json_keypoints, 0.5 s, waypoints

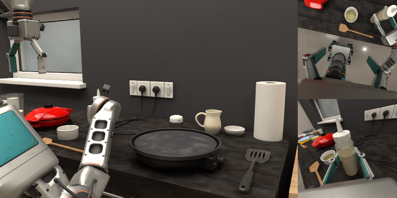R 616 -203 111, 68 68 -26, 71 -71 0, 49. L 415 -57 290, 0 0 -100, 0 -100 0, 144. Camera -219 -922 355, 85 50 -16, 50 -86 -1
{"right": {"points": [533.8, -285.3, 142.4, 591.5, -179.0, 111.3, 640.0, -227.4, 111.4]}, "left": {"points": [415.1, -57.0, 410.3, 415.1, -139.0, 290.4, 415.1, 25.0, 290.3]}}

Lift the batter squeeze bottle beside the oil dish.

{"right": {"points": [533.5, -285.9, 156.1, 594.6, -183.1, 125.3, 636.2, -224.6, 125.4]}, "left": {"points": [415.0, -57.0, 410.1, 415.1, -139.1, 290.2, 415.0, 24.9, 290.1]}}
